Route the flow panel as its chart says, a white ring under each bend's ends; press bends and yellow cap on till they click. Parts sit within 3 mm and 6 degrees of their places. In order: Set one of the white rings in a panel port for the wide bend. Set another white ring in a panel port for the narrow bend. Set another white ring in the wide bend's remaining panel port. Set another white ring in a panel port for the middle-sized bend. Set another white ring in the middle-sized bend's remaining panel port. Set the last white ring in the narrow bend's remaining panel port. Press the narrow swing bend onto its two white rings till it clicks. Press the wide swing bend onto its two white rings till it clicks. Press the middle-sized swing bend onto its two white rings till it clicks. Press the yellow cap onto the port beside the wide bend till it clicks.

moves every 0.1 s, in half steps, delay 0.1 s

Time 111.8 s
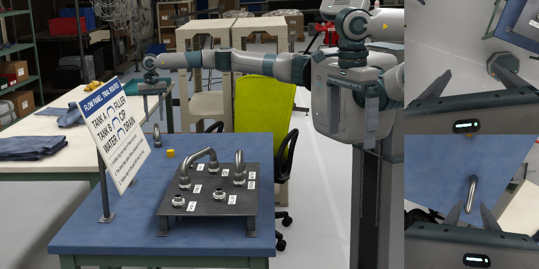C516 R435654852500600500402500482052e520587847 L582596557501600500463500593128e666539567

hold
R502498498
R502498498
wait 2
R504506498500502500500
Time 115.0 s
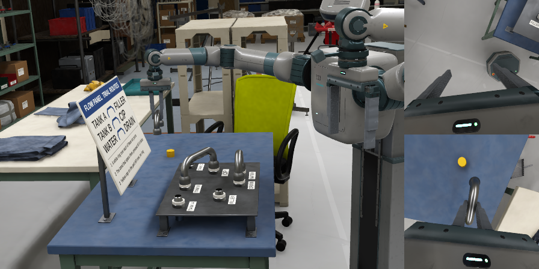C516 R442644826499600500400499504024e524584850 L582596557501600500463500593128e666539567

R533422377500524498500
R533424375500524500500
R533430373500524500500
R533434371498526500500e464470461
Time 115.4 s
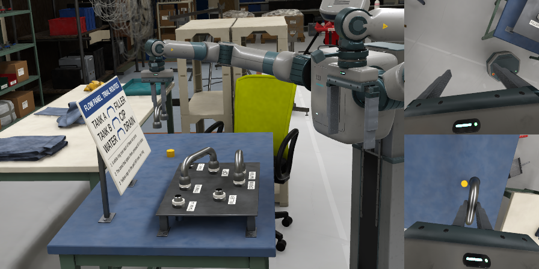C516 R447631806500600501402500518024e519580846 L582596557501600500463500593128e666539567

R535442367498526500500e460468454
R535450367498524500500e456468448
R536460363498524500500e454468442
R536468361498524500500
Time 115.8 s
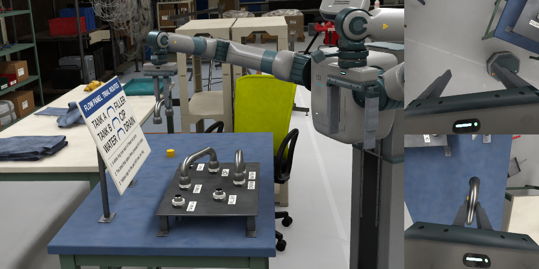C516 R453622783499600500405499533024e513575838 L582596557501600500463500593128e666539567

R536478361500524500500
R538486359500524498500
R536492361500522498500
R536494359498522500500e451478416
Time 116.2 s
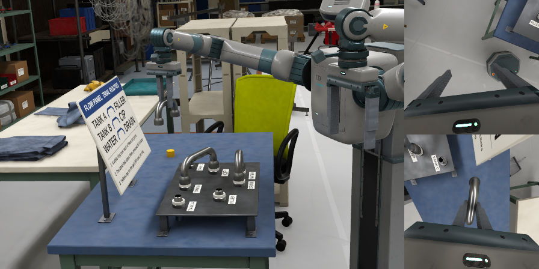C516 R458619760500600501411500546024e504571826 L582596557501600500463500593128e666539567

R536496361498522500500e454476410
R538496361498522500500e456476404
R538496361498522500500e456478394
R538496361500522500500e460480392
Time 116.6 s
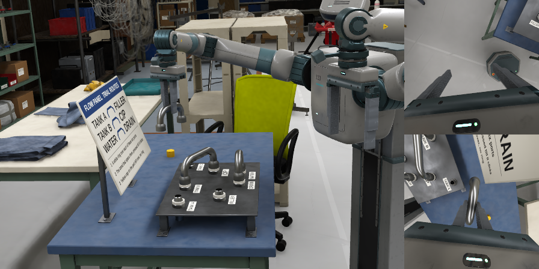C516 R464619736500600500418500557024e497567810 L582596557501600500463500593128e666539567

R536496361500524500500e465480386
R536496361500524500500e469480381
R536496361498524500500e475480379
R536496361498522502500
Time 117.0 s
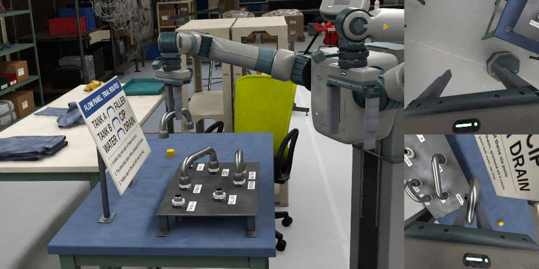C516 R470619712500600501427500568024e491563791 L582596557501600500463500593128e666539567

R536496363498522502500
R536496363498522502500
R536496363498522500500
R536498363500522500500
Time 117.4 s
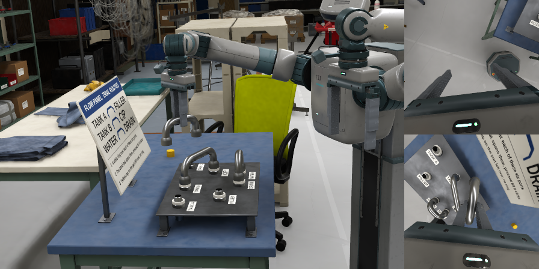C516 R475619688500600500436500577024e490560769 L582596557501600500463500593128e666539567

R536498363500522500500
R538498363500522502500
R538502363498524502500
R535510367498524502500
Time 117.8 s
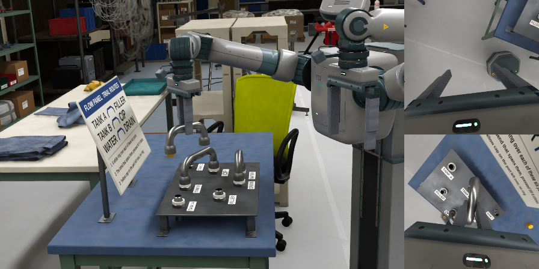C516 R481619664500600501447499585024e492559745 L582596557501600500463500593128e666539567

R531526377498526500500
R528544391498526500500
R524568413498526502500
R517584435498524502500
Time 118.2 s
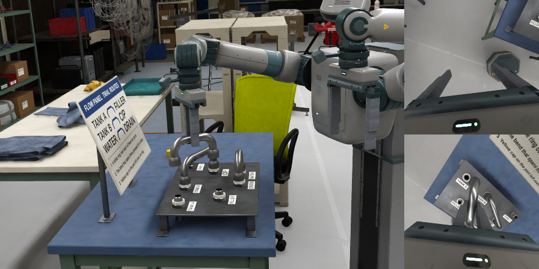C516 R487625643501600500461500592024e498563726 L582596557501600500463500593128e666539567

R510580462498520502500
R505564484498514500500
R502536498
hold
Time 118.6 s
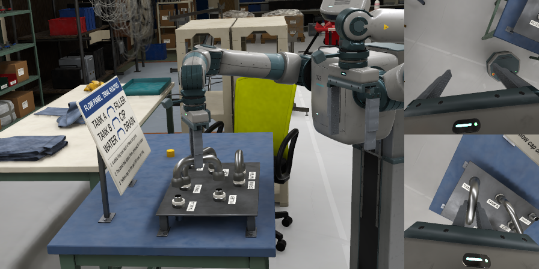C516 R488638636500600500471500596024e498570721 L582596557501600500463500593128e666539567

hold
hold
hold
hold
hold
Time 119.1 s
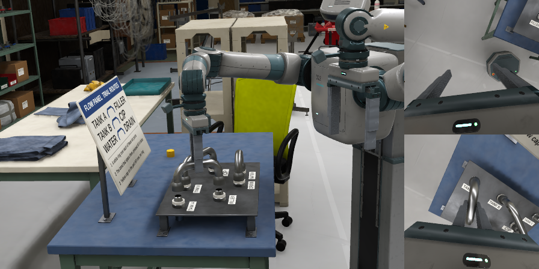C516 R488639636500600500472500596024e498570722 L582596557501600500463500593128e666539567

hold
hold
R502496506
hold
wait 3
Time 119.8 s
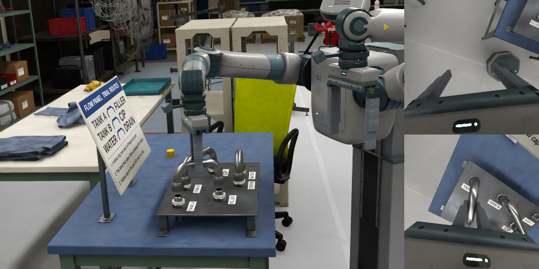C516 R488639636500600500472500596024e498570722 L582596557501600500463500593128e666539567

R502504504
R502512504
R502522504
R502528504
R502530504
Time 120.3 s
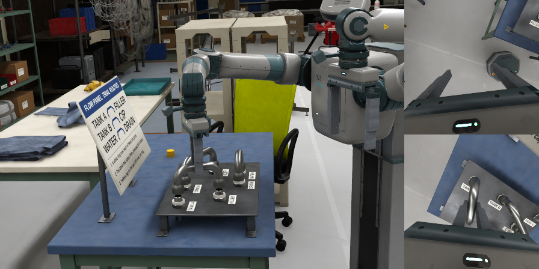C516 R488643637500600500472500596024e497572722 L582596557501600500463500593128e666539567

R502532502e500516492
R502532502
R504536504
R502530504
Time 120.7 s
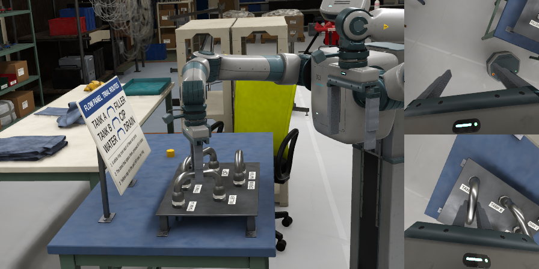C516 R488647636499600499472500596024e497574722 L582596557501600500463500593128e666539567

R504534504
hold
hold
hold
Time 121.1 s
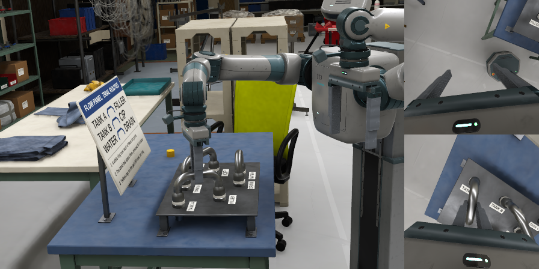C516 R488648636499600499472501596024e497575722 L582596557500600500463500593128e666539567

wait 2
R504524506
R504512506
R506502506
R506492506
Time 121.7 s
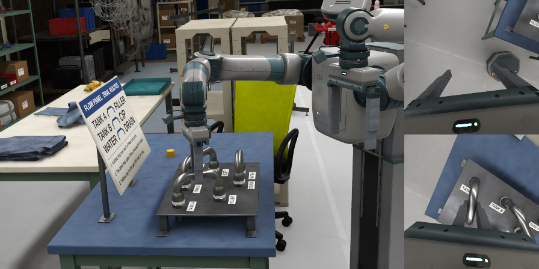C516 R488648636499600499472501596024e497574722 L582596557501600500463500593128e666539567

R506490506
hold
hold
hold
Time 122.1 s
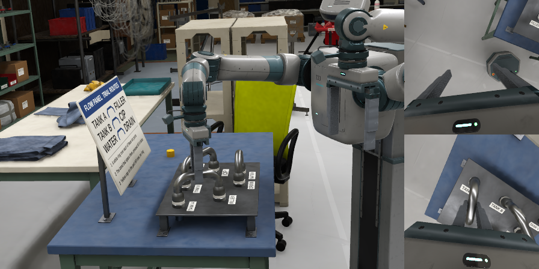C516 R488648636499600499472501596024e497574722 L582596557501600500463500593128e666539567

hold
R506492506
R504496506502500498528
hold
hold
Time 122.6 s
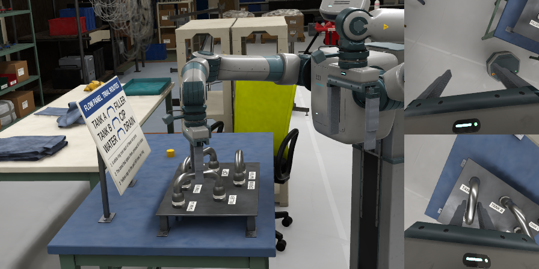C516 R488647637500600499472501596052e497574722 L582596557501600500463500593128e666539567

R502500502
hold
hold
hold
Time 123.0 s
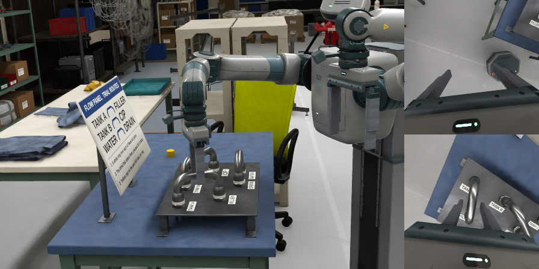C516 R488648637500600500472500596052e497574722 L582596557501600500463500593128e666539567

hold
R502482504
R500468504
R500446504
R500432512
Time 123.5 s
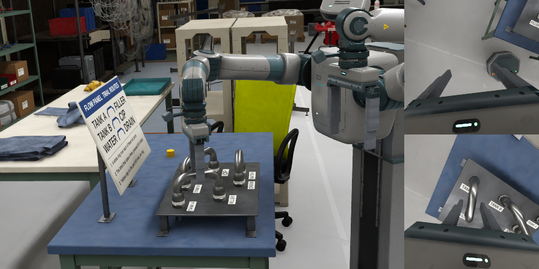C516 R488643637500600500472500596052e497572722 L582596557501600500463500593128e666539567

R494430540
R489438572
R480454603
R475468623
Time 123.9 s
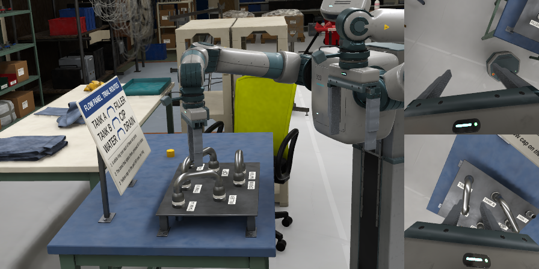C516 R486633646500600500472500596052e495565732 L582596557501600500463500593128e666539567

R475480633
R474486637
R476488637
R476490637
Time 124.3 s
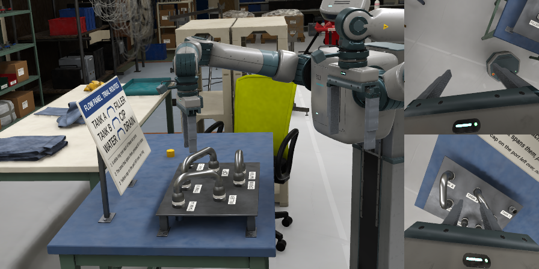C516 R482630668500600499472501596052e490564754 L582596557501600500463500593128e666539567

R474490637e495494624
R474490637
R474492637
R474496637
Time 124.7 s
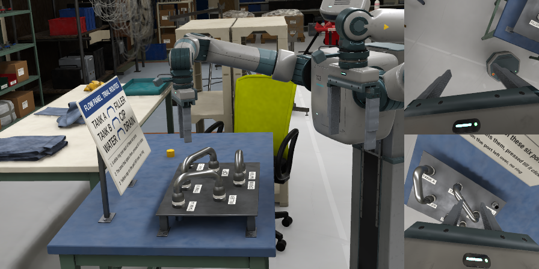C516 R477629691500600499472501596052e489563776 L582596557501600500463500593128e666539567

R474502637
R474506637502500500500
R474514637
R475520635
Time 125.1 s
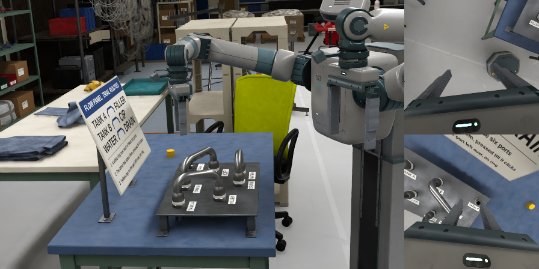C516 R472630714500600499472500596052e492566797 L582596557501600500463500593128e666539567

R475528635e534526609
R477534633e536528602
R477540631e540528598
R477546627
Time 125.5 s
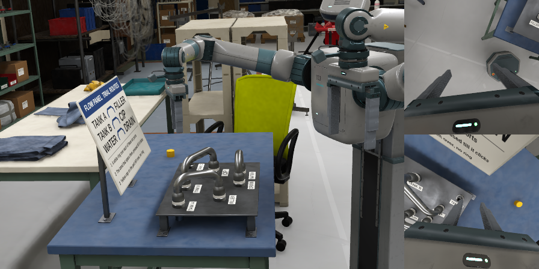C516 R468635736500600500472500596052e498571816 L582596557501600500463500593128e666539567

R477550627
R477552627
R477552625
R477552625
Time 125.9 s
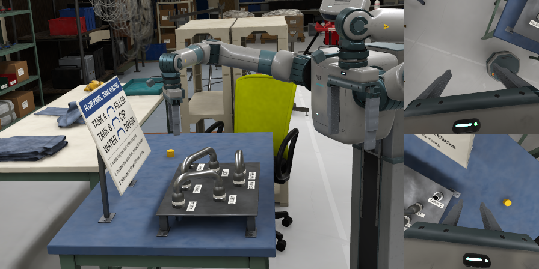C516 R463644757500600500472500596052e507577831 L582596557501600500463500593128e666539567

R477552625
R475552625
R477554623e548522554
R477556621
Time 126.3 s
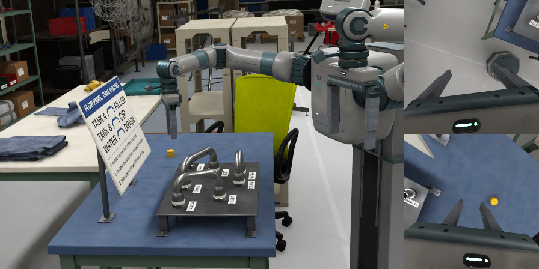C516 R459653778500600500472500596052e515583842 L582596557501600500463500593128e666539567

R479560615
R482562603
R487556576
R492544546
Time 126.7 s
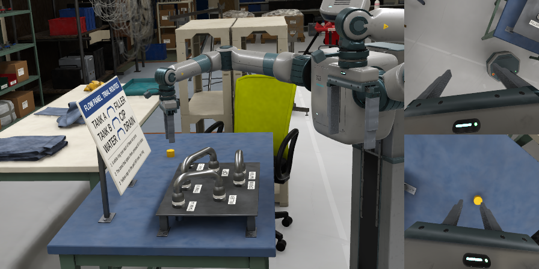C516 R456664796500600500472500596052e522587849 L582596557501600500463500593128e666539567

R497526520
hold
hold
R502498502
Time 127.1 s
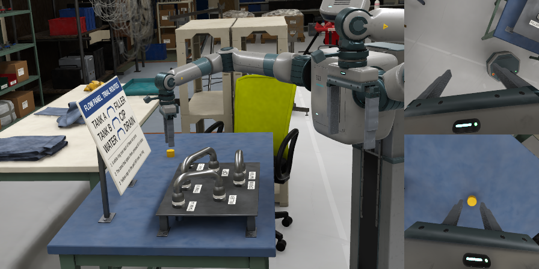C516 R455667798500600500472500596052e522588849 L582596557501600500463500593128e666539567

hold
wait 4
R502498498
R502498496
hold
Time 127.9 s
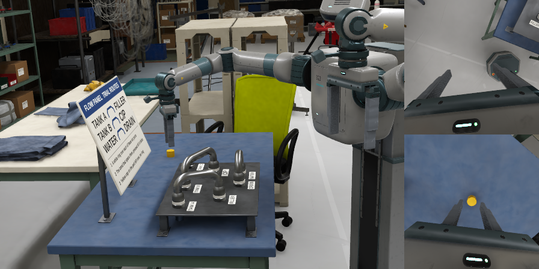C516 R455667798500600500472500596052e522588849 L582596557501600500463500593128e666539567

hold
hold
hold
R502506500
R502514502
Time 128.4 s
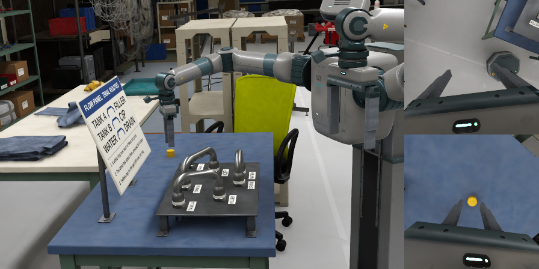C516 R455667798500600500472500596052e522588849 L582596557501600500463500593128e666539567

R502528502
R500538502
R502542502
R502542502
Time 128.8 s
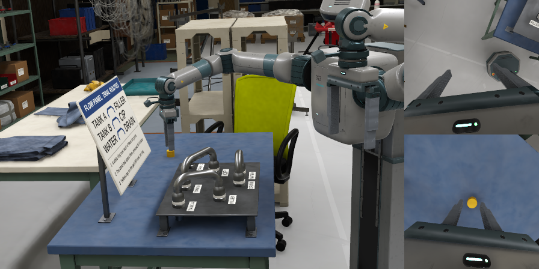C516 R455673798500600500472500596052e522590849 L582596557501600500463500593128e666539567

R502534500
R502526500
R502514500
hold
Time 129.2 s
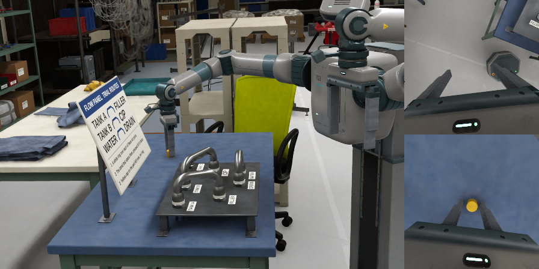C516 R455679798500600500472500596052e521591848 L582596557501600500463500593128e666539567

hold
R502498500500500500470
hold
hold
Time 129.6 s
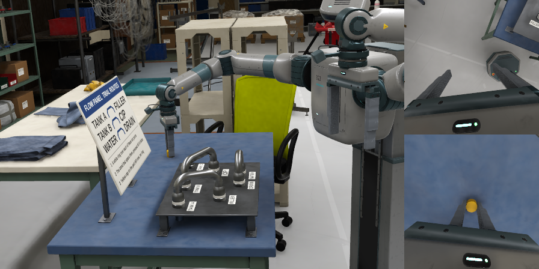C516 R455679798500600500472500596032e521591848 L582596557501600500463500593128e666539567

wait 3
R502484500
R502470494
R509452468e494482492
R520444439e483478483
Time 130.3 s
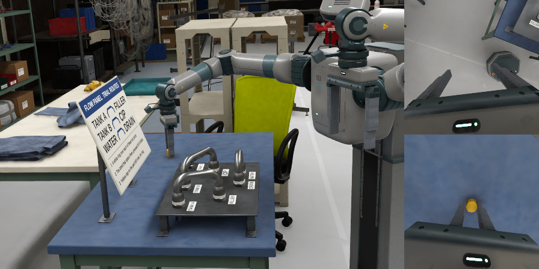C516 R455676798500600500472500596032e521590848 L582596557501600500463500593128e666539567

R530440407
R537442387
R539446375
R541452372
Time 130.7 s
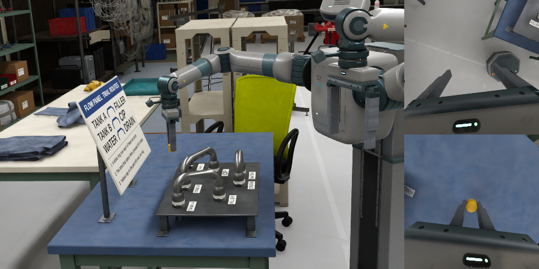C516 R460667782499600500472499596032e516586843 L582596557501600500463500593128e666539567

R541456370e445476436
R541456370e445472432
R541456370e443470424
R541456370
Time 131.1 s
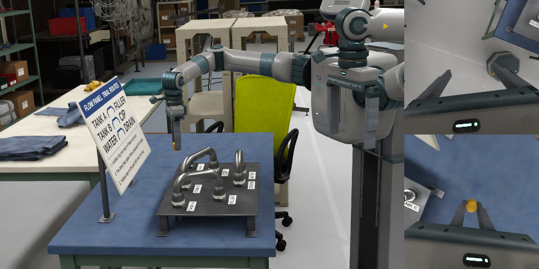C516 R466659760500600500472499596032e507582832 L582596557501600500463500593128e666539567

R539458373
R537460383
R530468407
R523476435
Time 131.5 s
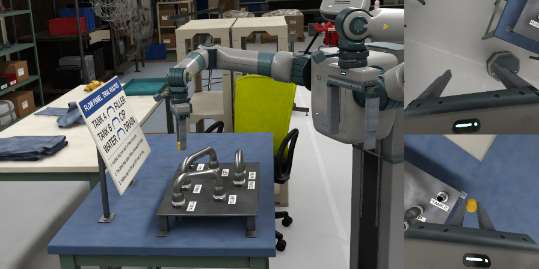C516 R472652739500600501472499596032e498578818 L582596557501600500463500593128e666539567

R513488465
hold
hold
R502498502
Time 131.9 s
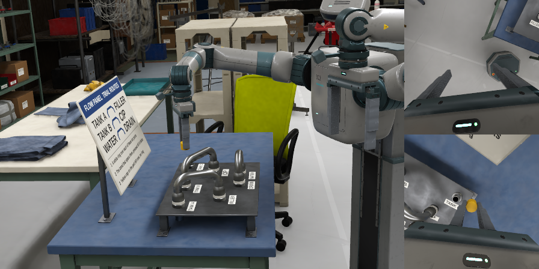C516 R475650732500600500472500596032e497578814 L582596557501600500463500593128e666539567

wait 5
R500500504
hold
hold
hold
R504498494
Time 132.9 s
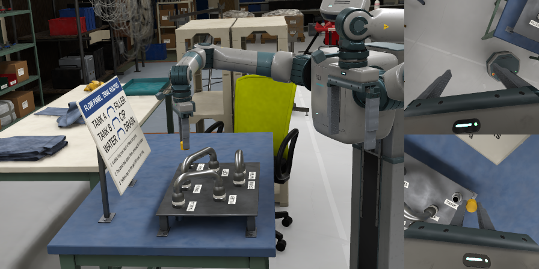C516 R474650732500600500472500596032e497578815 L582596557501600500463500593128e666539567

R509498482
R514500463e485490465
R518502449
R518502443
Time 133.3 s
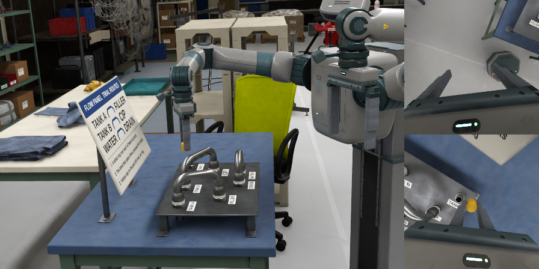C516 R476651727500600500472500596032e495576810 L582596557501600500463500593128e666539567

R518504445
R514512463
R509522480
R504530494
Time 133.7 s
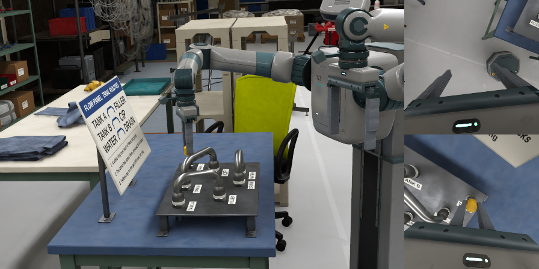C516 R478653720500600500472500596032e492577803 L582596557501600500463500593128e666539567

R502534500
R502536502
R500536502
R502538502
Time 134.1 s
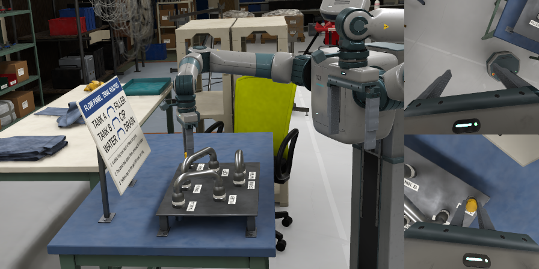C516 R478659719500600500472500596032e492580803 L582596557501600500463500593128e666539567

R502534502
R502532504
R502534504
R502536504
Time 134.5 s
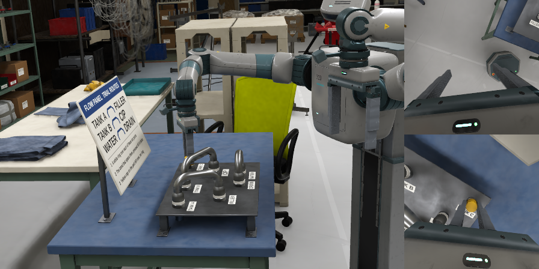C516 R478661719499600500472500596032e491582802 L582596557500600500463500593128e666539567

hold
hold
R502526504
R504514504
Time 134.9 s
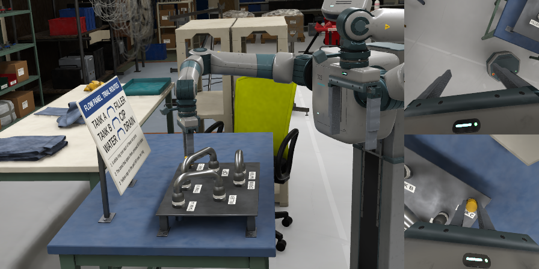C516 R478661719499600500472500596032e491582802 L582596557500600500463500593128e665539567

R504504504
R504494504
R504492504
hold
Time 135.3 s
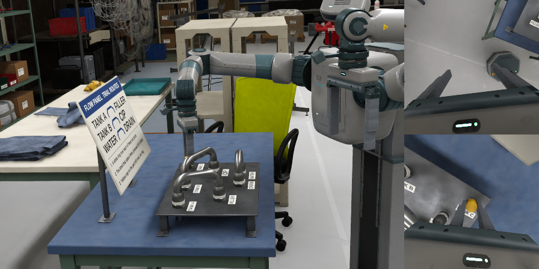C516 R478661719499600500472500596032e491582803 L582596557501600500463500593128e666539567

hold
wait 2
R502494504
R502496504500500498522
hold
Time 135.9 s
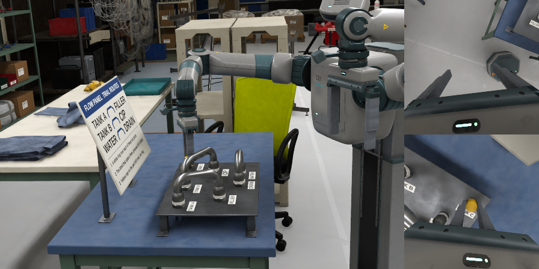C516 R478661719499600500472500596032e491582803 L582596557501600500463500593128e666539567

hold
R502500502
hold
hold
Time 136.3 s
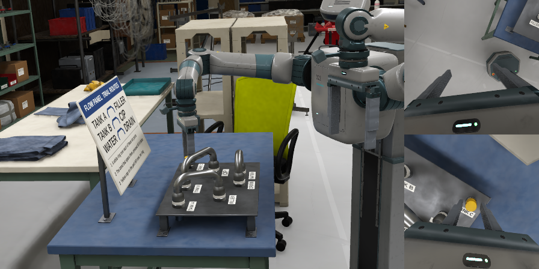C516 R478661720500600500472500596054e491582803 L582596557501600500463500593128e666539567

hold
hold
R502484502e500484496
R500466502e502476500
R500434502
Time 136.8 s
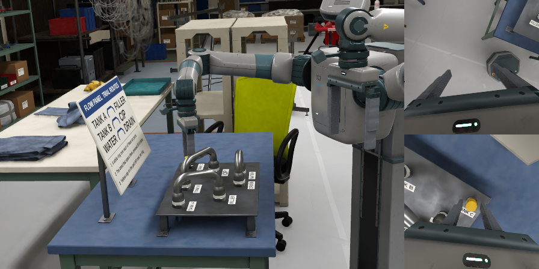C516 R478660719500600500472500596054e492580803 L582596557501600500463500593128e666539567

R502406502
R502382502
R502370502
R502368502
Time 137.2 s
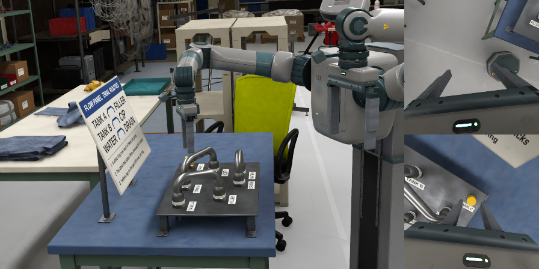C516 R478644719500600500472500596054e493572803 L582596557501600500463500593128e666539567

R502376502e510438490
R502402502
R502432502
R502464502
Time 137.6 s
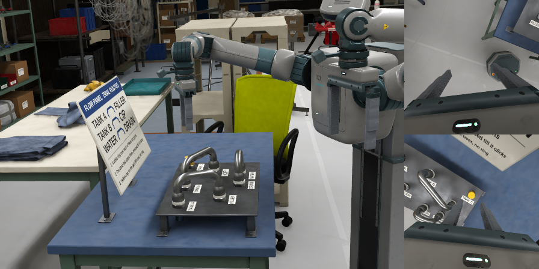C516 R478624719500600500472500596054e495563803 L582596557501600500463500593128e666539567

hold
R502494504
hold
hold
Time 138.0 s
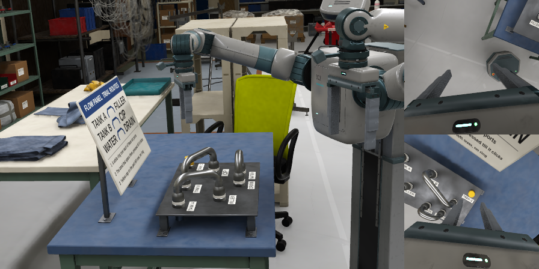C516 R478621719500600500472500596054e495562803 L582596557501600500463500593128e666539567

hold
hold
hold
hold
